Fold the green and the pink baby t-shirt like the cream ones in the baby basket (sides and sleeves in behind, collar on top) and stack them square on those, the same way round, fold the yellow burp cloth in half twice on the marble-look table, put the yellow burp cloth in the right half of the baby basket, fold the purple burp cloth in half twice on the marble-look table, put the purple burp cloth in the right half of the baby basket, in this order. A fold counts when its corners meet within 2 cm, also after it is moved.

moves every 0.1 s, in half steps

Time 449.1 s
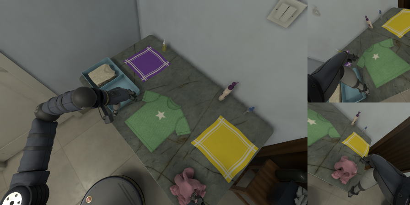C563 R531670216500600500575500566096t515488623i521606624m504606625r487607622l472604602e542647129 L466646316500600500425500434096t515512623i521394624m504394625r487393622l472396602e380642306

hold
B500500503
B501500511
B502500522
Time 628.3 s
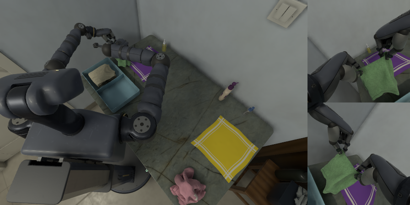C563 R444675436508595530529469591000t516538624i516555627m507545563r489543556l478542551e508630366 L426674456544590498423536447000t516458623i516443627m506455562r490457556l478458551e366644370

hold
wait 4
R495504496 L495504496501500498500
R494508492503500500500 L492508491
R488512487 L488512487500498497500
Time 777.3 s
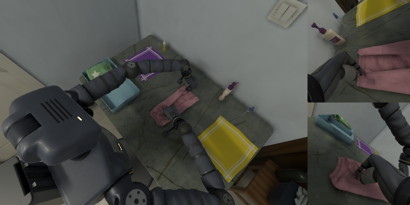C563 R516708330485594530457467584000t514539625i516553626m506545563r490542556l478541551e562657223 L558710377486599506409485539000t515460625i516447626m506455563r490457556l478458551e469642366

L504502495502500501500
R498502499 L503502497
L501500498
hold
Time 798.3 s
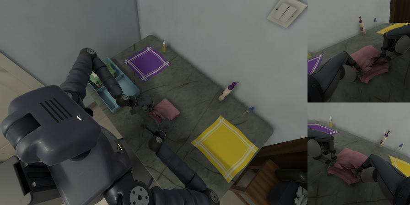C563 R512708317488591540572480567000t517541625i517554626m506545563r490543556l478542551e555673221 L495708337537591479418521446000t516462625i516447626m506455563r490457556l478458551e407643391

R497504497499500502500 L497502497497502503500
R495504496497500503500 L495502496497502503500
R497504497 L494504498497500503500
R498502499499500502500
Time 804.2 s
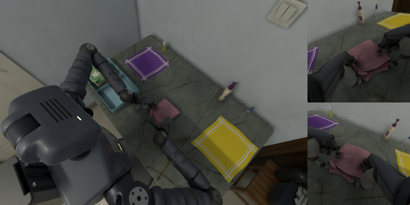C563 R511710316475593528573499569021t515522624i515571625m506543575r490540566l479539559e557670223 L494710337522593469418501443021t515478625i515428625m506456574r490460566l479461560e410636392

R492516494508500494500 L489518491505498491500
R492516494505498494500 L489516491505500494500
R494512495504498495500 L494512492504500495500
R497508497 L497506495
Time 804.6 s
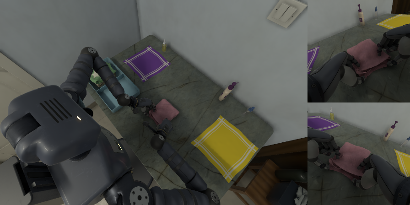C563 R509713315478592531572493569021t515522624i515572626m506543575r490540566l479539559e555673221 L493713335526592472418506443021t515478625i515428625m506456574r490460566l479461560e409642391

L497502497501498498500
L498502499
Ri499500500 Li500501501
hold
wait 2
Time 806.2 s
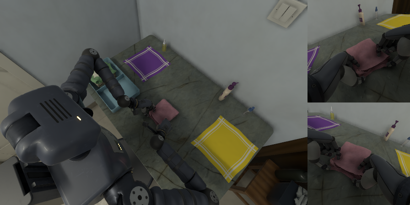C563 R509714315478592532572493569021t515522624i515571625m506543575r490540566l479539559e554674221 L493714335527592473419507442021t515478625i515429625m506456574r490460566l479461560e410644391

R500502500
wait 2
Ri500499501 Li500499501
hold
L500504497
R500504503500500500500 L501506498
R500506503
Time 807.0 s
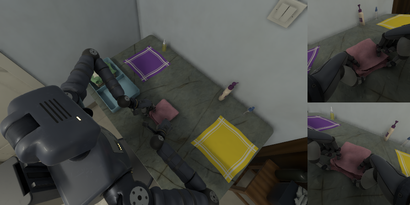C563 R509714316479592532572493569021t515522624i515571626m506543575r490540566l479539559e554674221 L493714335527592473419508442021t515478625i515429626m506456574r490460566l479461560e410644391

hold
Li500499500
hold
hold
Ri500501499
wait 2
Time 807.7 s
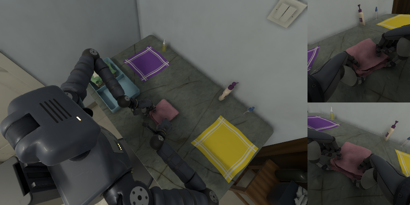C563 R509714316479592532572493569021t515522624i515571625m506543575r490540566l479539559e554674221 L493714335527592473419508442021t515478625i515429625m506456574r490460566l479461560e410645391

hold
hold
R500504500i500500501
R499506502
L500506497
hold
Ri500501500 L500506500
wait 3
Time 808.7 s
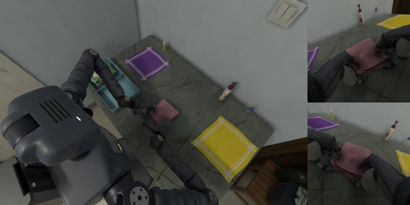C563 R509714316479592532572492569021t515522624i515571625m506543575r490540566l479539559e554674221 L493714335528592474419508442021t515478625i515428625m506456574r490460566l479461560e410645391

R500504500500500500500t500504500i499496500 L500506500500500500500t500494500i500505500
R502504501504500495500 L502506501503500497500
R503506503505500494500t500504500i500496500 L502506501505500494500t500494500i500505500
R503504503504500495500t500503500i500495500 L502506501504500495500t500495500i500505500
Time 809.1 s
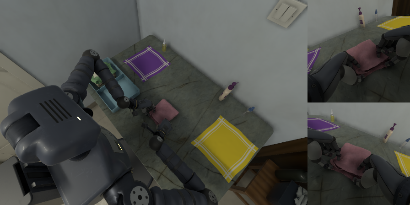C563 R509714316482592535572488569015t515526624i515568625m506543575r490540566l479539559e553675221 L493714335531592476419512443013t516473625i515432626m506456574r490460566l479461560e410646391

R503504503503500497500t500503500 L503506503503500497500t500495500i500505500
R505504504503500497500t500503500i500495500 L505508504t499495500i500506500
R505504504t500503500i500495500 L503506503504500498500t499495500i500506500
R505506504503500497500t500503500i501495500 L503506503t499495500i501506500
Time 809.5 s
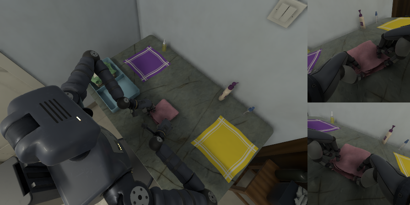C563 R510714317484592537571484569010t515529624i515563626m506543575r490540566l479539559e553675221 L494714335533592478419516443006t516468625i515437626m506456574r490460566l479461560e410647391

R505504504503500497500t500504500i501495500 L503508503503500497500t499494499i501507499
R503504503501500496500i501495500 L503508505503500497500t499493499i501508499
R502504504503500497500t499504500i500495500 L503506505503500497500
R503506505503500497500t499504500i500494500 L503506505t499494499i500502499
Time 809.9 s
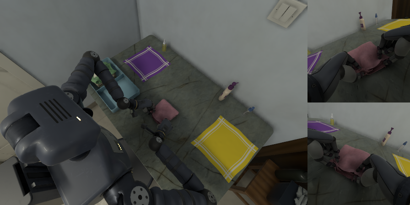C563 R511714318487591539571481568005t515532625i516559626m506543575r490540566l479539559e553676220 L495714336536591480420519444001t516464625i516442626m506456574r490460566l479461560e409648390

R505504504t499505500i500493500 L503506505503500497500t499494499
R505506504501500498500t500506500i501493500 Li501506498r500500499
R505506504503500497500t499507499i501492498 L505506504504500498500t500487495i502515495m500500498r500500497l500500498
R505506504503500497500t500504499i501495499 L506506505504500498500t501480492i504522492m500500497l500500497
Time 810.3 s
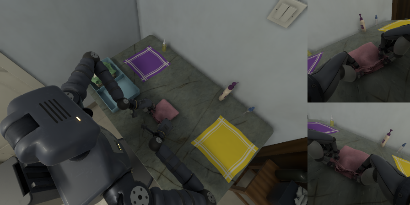C563 R512714318489591541570478568000t516534625i516554626m506543575r490540566l479539559e553676220 L496714337538591482420522444000t516461624i516445625m506456573r490460565l479461558e409649390

R505504504503500497500t500510496i502488496m500500498r500500499l500500499 Lt502479491i504521491m500500497r500500497
Rt501518494i503481493m500500497r500500497l501500498 L502506504501498498500t501480491m500500497r500500497l501500497
R502506501t502523491i505476489m500500497l501500497 Lm500500497r500500497
Rm500500497r500500497 L500506500m500500497r500500497l501499498
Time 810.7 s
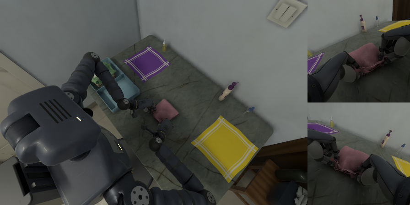C563 R512714319490590542570476568000t516536624i519552626m506543572r490540564l479539557e552677220 L496714337539591483421524444000t514461624i516446625m507456569r490460561l479461555e409650390

Rt501522491m500500497r500500497l501500497 Lm500500497r500500497l500500498
Rm500500497r500500497 Lm500500497l500500498
Rm500500497r500500497l500500498 Lm500500497r500499497l500500498
Rm500500497r500500497l500500498 Lm500500497l500499498
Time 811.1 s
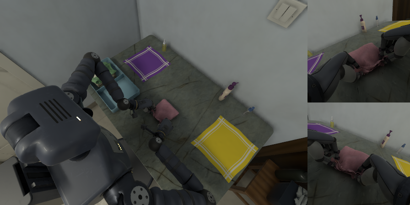C563 R512714319490590542570476568000t514537624i516552626m506543568r490540560l479539554e552677220 L496714337539591483421524444000t514461624i516446625m507456565r490460558l479460553e409650390

Rm500500497l500501498 Lm500500497
R503504500m500500497r500501498l500501498 L500504503499500502500m500499498r500499499l500499499
R504500501497500500500m500500497r500501498 L500500503l500499499
R506494502496500502500m500501498l500501499 L500496503497500503500r499499499
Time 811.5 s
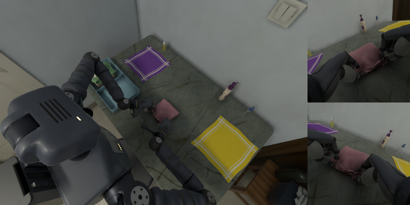C563 R512714319490591541570477568000t514537624i516552626m506544564r491540558l479540552e553676220 L496714337538591483420523444000t514461624i516446625m507455563r490459557l478459551e409649390

R506486502497500503500m500501498r499501499 L503488503496500505500r499499499l500499500
R505480504497500503500m500501499l500501499 L505480504496500505500r499498499l500499500
R505474504496500505500r499501499l500501499 L505476507496500505500
R506472505496500505500r500501499 L505474507496500505500
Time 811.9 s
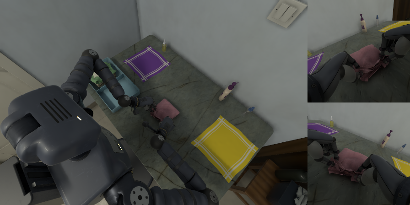C563 R513709319487591539570481568000t514537624i516552626m506545563r490541557l478541551e554674221 L497710338535591480420518443000t514461624i516446625m507455563r490457556l478458551e409646391

R506472505496500505500r500502499 L506472505496500505500
R506474505496500505500 L506474505496500505500
R505478504496500505500 L505478504496502505500e502472504
R503480503 L503482503e503476503
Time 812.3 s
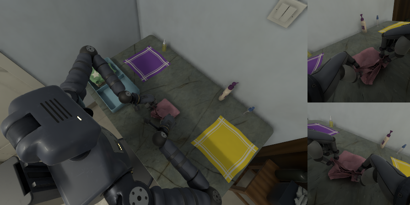C563 R514704320484592536571485569000t514537624i516552626m506545563r490543556l478542551e556671223 L498704339532592477419514444000t514461624i516446625m507455563r490457556l478458551e409640392

R502486501497500500500 L502486501499500502500
R502492501 L502490501
R502496501499500502500 L502496501499500502500
hold
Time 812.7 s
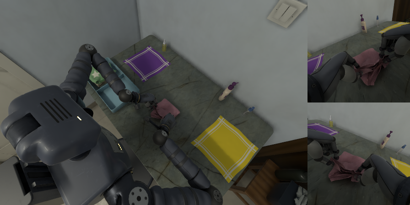C563 R515702320483592535571487569000t514537624i516552626m506545563r490543556l478542551e557669224 L499703340531592476419513443000t514461624i516446625m507455563r490457556l478458551e409638392

hold
hold
R497502497 L496502499
R495504496 L494502498
R492506494 L492504494499500502500
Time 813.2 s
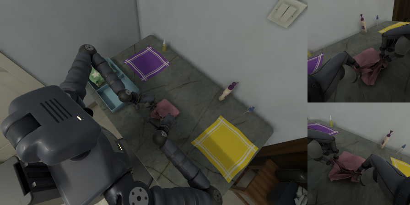C563 R514703320483592535571487569000t514537624i516552626m506545563r490543556l478542551e557670224 L498703339531592476419513443000t514461624i516446625m507455563r490457556l478458551e408638392

R489508491499500502500e501500498 L492506491
R488510490499500504500 L489508491499498502500
R489512488 L488510490499498502500
R488514487499500502500 L486512488499500502500
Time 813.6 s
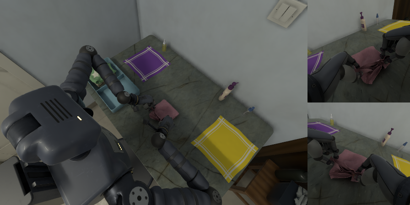C563 R511705318481592534571489569000t514537624i516552626m506545563r490543556l478542551e556671223 L495705337530592475419511442000t514461624i516446625m507455563r490457556l478458551e408640392

R488516490499500502500 L488514490499500502500
R488516490499500502500 L489514491499500502500
R489516491499500502500 L489516491
R491516492 L491516492500500503500
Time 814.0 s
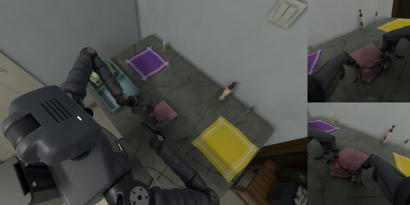C563 R509709315480592533571490569000t514537624i516552626m506545563r490543556l478542551e555673222 L493708335529592475419510442000t514461624i516446625m507455563r490457556l478458551e408643391

R492516494 L492514494
R495512496 L493510496499500502500
R497508497499500502500 L494508498
hold
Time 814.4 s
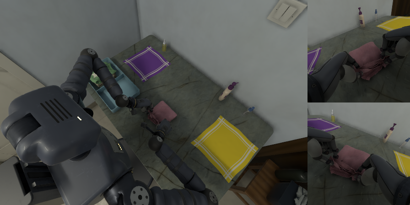C563 R508711315480592533572491569000t514537624i516552626m506545563r490543556l478542551e554675221 L491711334528592474419509442000t514461624i516446625m507455563r490457556l478458551e408644391

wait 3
Rt503518493i504480491m500500501r500500501l500500501 Lt503483493i503516493r500500501
Rt502506497i501495497m500499505r500498503l501499503 Lt502496498i501504498m500500503r500501502l501502503
Rt501492500i499512500m500501507r500499505l501498507 Lt501510500i499490500m500503507r500502505l501502506
Rt501487501i498517500m500499509r500499505l500498504 Lt501515501i499484501m500503508r500502508l501502507
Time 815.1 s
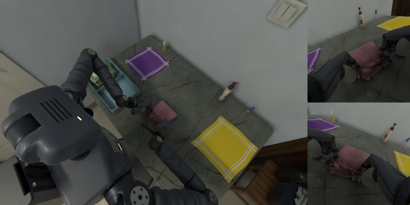C563 R508711315480592533572491569000t514536623i516554625m506544567r490541559l479540554e554675221 L491711334528592474419509442000t515463623i517444624m507456566r490458558l478460554e408644391

Rt501485501i498519499m500498505r500499504 Lt500516501i498483501m500501507
Rt500492501i499510500m500499504r500500502l500500502 Lt500509501i499491501r500501505l500501503
Rt500498500i500503500r500500502 Lt500503500i500498500r500500502
Rr500500502 Li500501500m499499502
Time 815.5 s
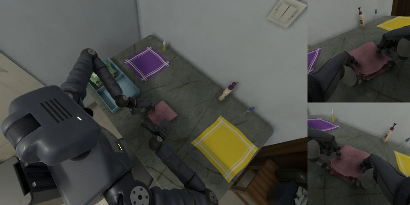C563 R508711315480592533572491569019t515523625i515571625m507543574r490541563l478539558e554675221 L491711334528592474419509442019t515477624i515429626m507457573r490460566l478461559e408644391

Rr500500502l500500502 Lt500499500
Rr500500502
Rl501500501
Rr500499501
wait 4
R497494497499500502500 L498494499
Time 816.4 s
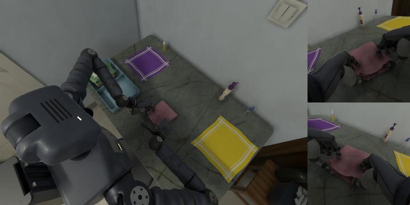C563 R508711314480592533572491569019t515524624i515571625m507543574r490540566l479539559e554675221 L491710334528592474419509442018t515476625i515429625m506456574r490460566l478461559e408644391

R497486495497500503500 L497486497497500503500e504484501
R498476496495500503500 L496476499496500505500e503472503
R498470496493500505500 L496470499495500506500
R498468499494500508500 L497470500495502509500
